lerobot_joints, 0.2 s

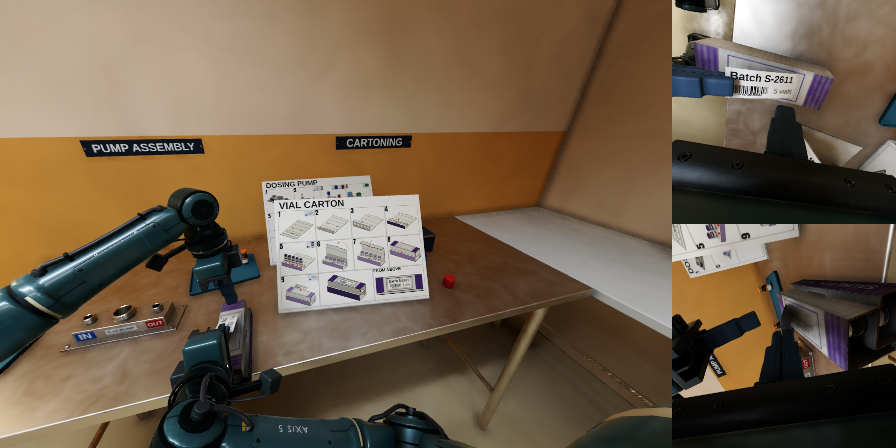R joints 35 -5 -68 107 -35 -95 -31, 465 83 97, 94 0 -33, -33 0 -94, 0. L joints 82 19 -67 75 80 -103 -35, 538 72 121, 1 -10 -99, 100 2 0, 0. Torso joints 358. Base. Camera 117 -28 460, 87 -28 -41, -31 -95 0
{"right_j1.pos": 35.0, "right_j2.pos": -5.3, "right_j3.pos": -67.8, "right_j4.pos": 107.0, "right_j5.pos": -34.6, "right_j6.pos": -95.2, "right_j7.pos": -30.7, "right_grip.pos": 0, "left_j1.pos": 82.1, "left_j2.pos": 18.5, "left_j3.pos": -66.6, "left_j4.pos": 75.0, "left_j5.pos": 80.2, "left_j6.pos": -102.9, "left_j7.pos": -35.0, "left_grip.pos": 0, "t1.pos": 358.4, "forward.pos": 0.0, "left.pos": 0.0, "turn_left.pos": 0.0}

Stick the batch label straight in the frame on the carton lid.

{"right_j1.pos": 34.5, "right_j2.pos": -4.9, "right_j3.pos": -68.2, "right_j4.pos": 106.3, "right_j5.pos": -34.8, "right_j6.pos": -94.2, "right_j7.pos": -29.8, "right_grip.pos": 0, "left_j1.pos": 81.0, "left_j2.pos": 19.2, "left_j3.pos": -66.9, "left_j4.pos": 75.6, "left_j5.pos": 79.6, "left_j6.pos": -102.1, "left_j7.pos": -35.8, "left_grip.pos": 0, "t1.pos": 358.4, "forward.pos": 0.0, "left.pos": -0.1, "turn_left.pos": 0.0}
